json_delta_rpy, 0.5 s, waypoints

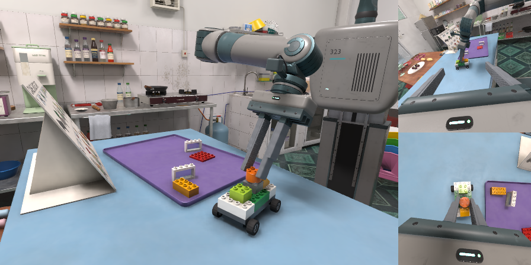R 693 -24 936, 45 -9 -89, -17 -98 1, 30. L 562 304 1109, 25 -90 -35, -97 -20 -17, 128. Base. Camera 1102 204 1135, -70 -67 -26, -69 72 1

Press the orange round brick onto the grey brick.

{"right": {"position": {"x": 0.1, "y": 0.1, "z": -9.0}, "rotation": {"roll": 0.7, "pitch": 0.9, "yaw": 0.0}, "grip": 0.16}, "left": {"position": {"x": 0.1, "y": 0.2, "z": -0.2}}}
